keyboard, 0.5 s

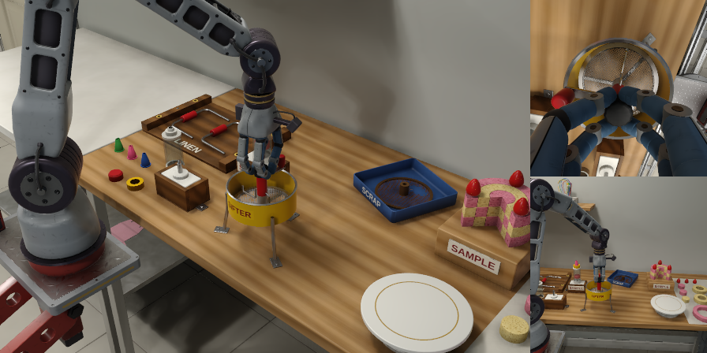R -25 676 1092, -1 100 1, -51 0 -86, 1, tips 18 -9 146, 18 8 146, -18 9 146, -18 -9 146. Camera 853, -1 54 84, 100 2 0

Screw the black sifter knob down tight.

> e4 z20 thumb 1 -10 0 index 0 11 0 middle 0 9 0 ring 0 -11 1
